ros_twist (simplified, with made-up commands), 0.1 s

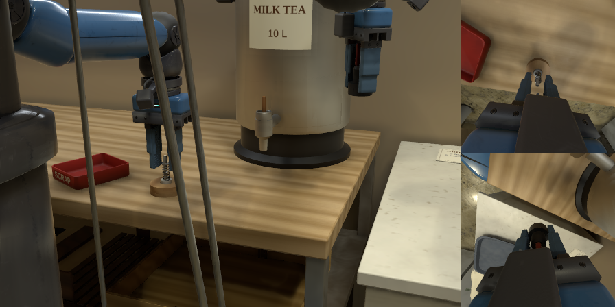R 576 -180 200, 0 0 -100, 82 58 0, 39. L 470 141 59, 0 0 -100, -1 -100 0, 28. Base. Camera -345 -303 357, 89 35 -30, 36 -93 -1

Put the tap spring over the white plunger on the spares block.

right_twist: {linear: {x: 0.000, y: 0.000, z: 0.000}, angular: {x: 0.00, y: 0.00, z: 0.00}}
right_gripper: {position: 0.029}
left_twist: {linear: {x: 0.004, y: -0.001, z: 0.060}, angular: {x: 0.00, y: 0.00, z: 0.00}}
left_gripper: {position: 0.028}
cmd_vel: {linear: {x: 0.000, y: 0.000}, angular: {z: 0.00}}
